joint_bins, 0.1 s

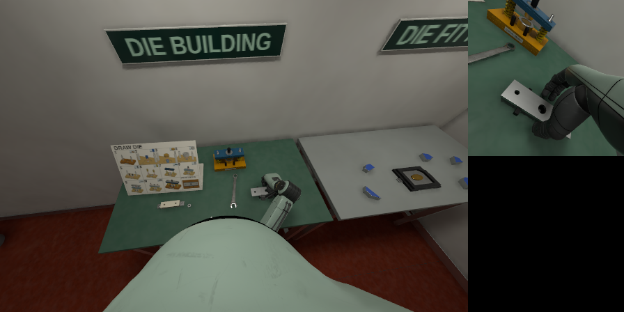R joints 43 1 109 25 -83 -42, 477 -235 32, 0 0 -100, 100 3 0, 62, tips 19 16 149, 31 97 150, 8 97 150, -13 48 79. Torso joints 723. Base. Head -6 52. Camera 105 -8 846, 61 -6 -79, -10 -99 0

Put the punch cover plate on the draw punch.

128 128 128 128 128 128 137 128 128 128 128 128 128 128 128 128 128 128 128 128 128 128 128 128 128
